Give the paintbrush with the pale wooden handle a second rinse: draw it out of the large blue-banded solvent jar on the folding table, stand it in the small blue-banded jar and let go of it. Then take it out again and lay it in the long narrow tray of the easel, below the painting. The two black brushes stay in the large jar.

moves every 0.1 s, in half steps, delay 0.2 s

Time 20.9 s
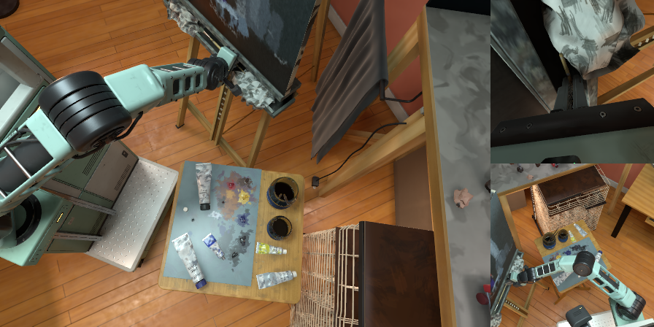C572 R498683398538563568454577455005e437596301

hold
hold
hold
hold
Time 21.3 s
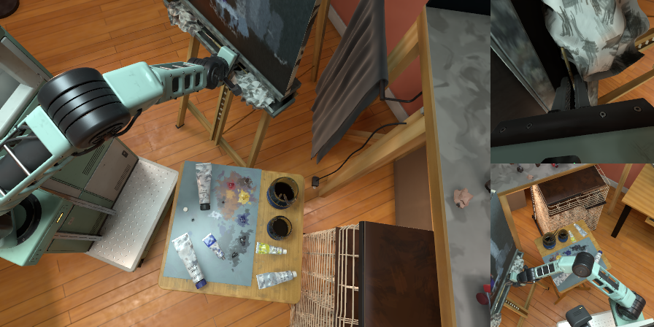C572 R498684398538563568454577455009e437596301

hold
hold
hold
hold
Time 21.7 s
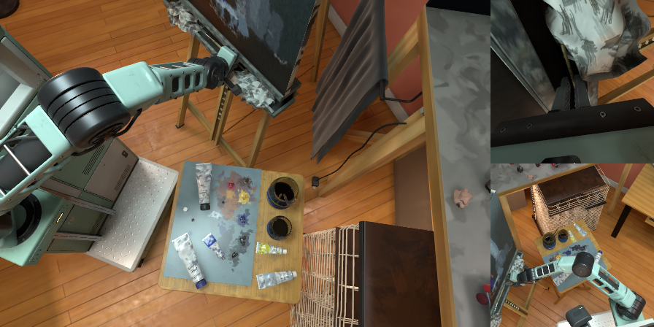C572 R498684398538563568454576455009e437596301

R486486490
R474472480
R462458470
R455450465500500500521
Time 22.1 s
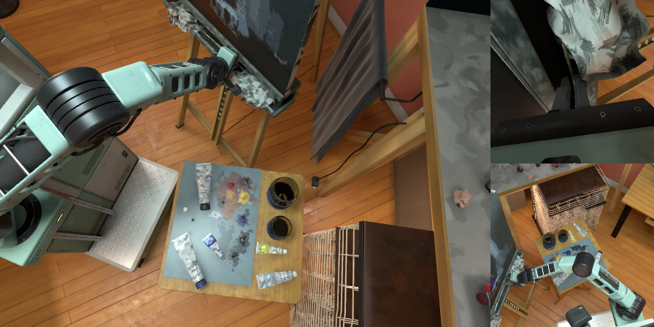C572 R497682396538563568454577455009e435592300

R448444460
R444440457500500500540
R445442455500500500540
R450446458500500500538
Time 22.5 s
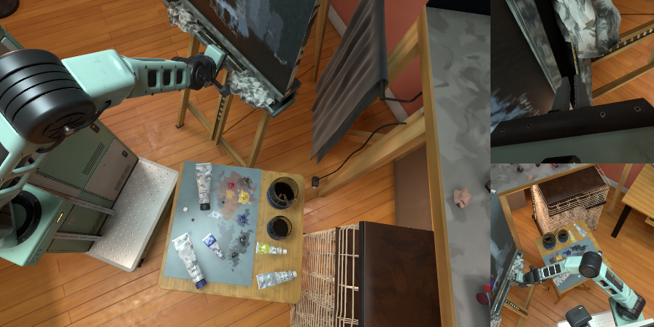C572 R487671388538563568454577455016e425577295

R458456467
R468466477
R482480487
hold
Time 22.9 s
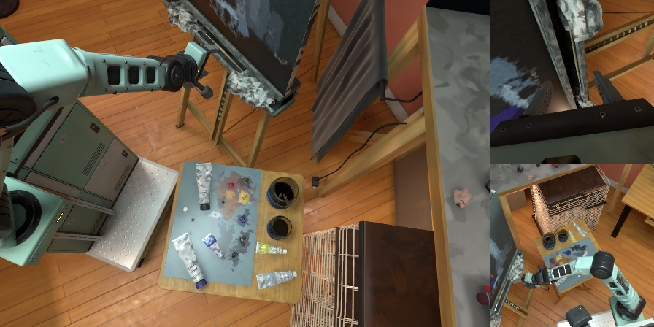C572 R478661380538562568454577455070e416567289

hold
hold
hold
hold
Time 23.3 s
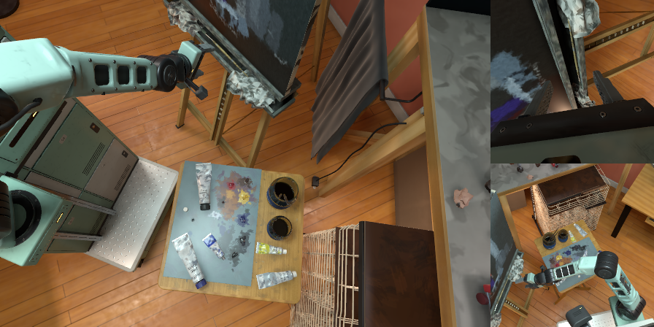C572 R476659379538563568454577455070e416566288

R498498502
hold
hold
hold
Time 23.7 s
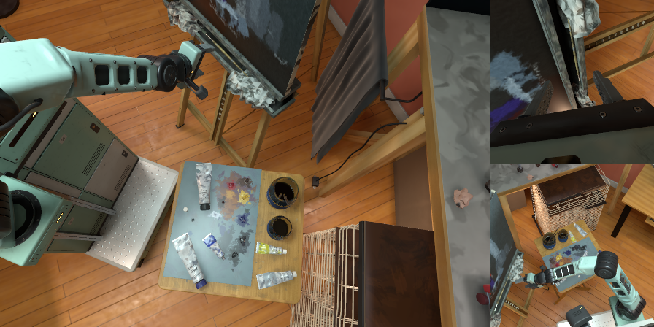C572 R476659379538563568454577455070e416566288

hold
hold
hold
hold
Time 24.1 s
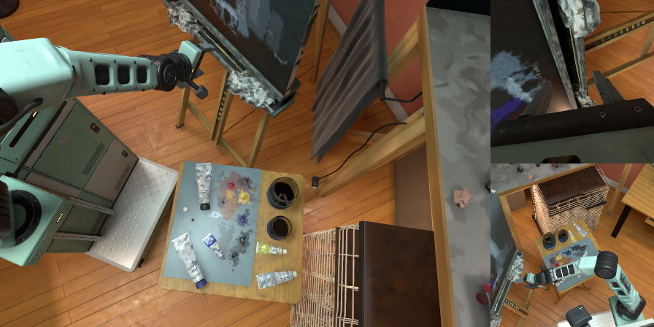C572 R476659379538563568454577455070e416566288

hold
hold
hold
hold
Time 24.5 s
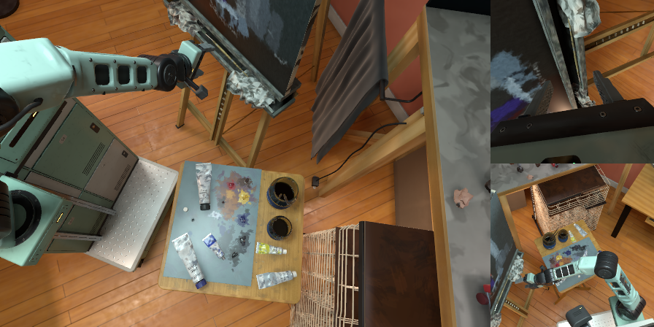C572 R476659379538563568454577455070e416566288

hold
hold
hold
hold
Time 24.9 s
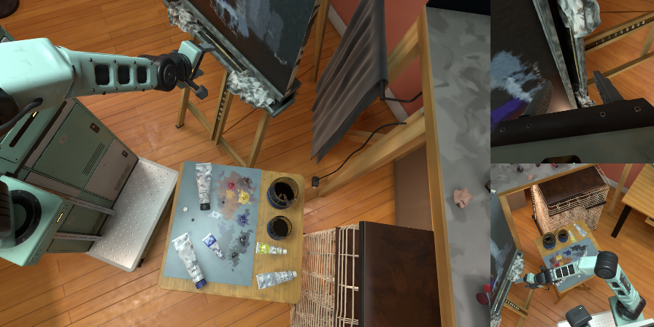C572 R476659379538563568454577455070e416566288

hold
hold
hold
hold
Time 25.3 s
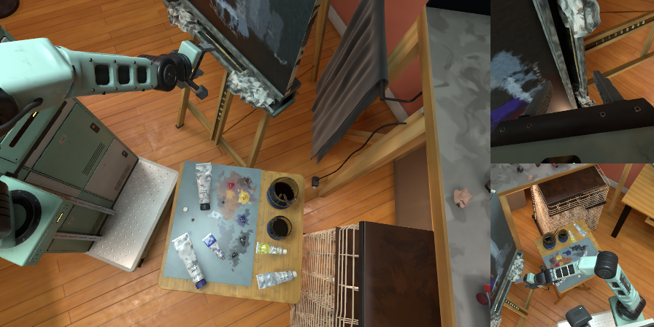C572 R476659379538563568454577455070e416566288

done
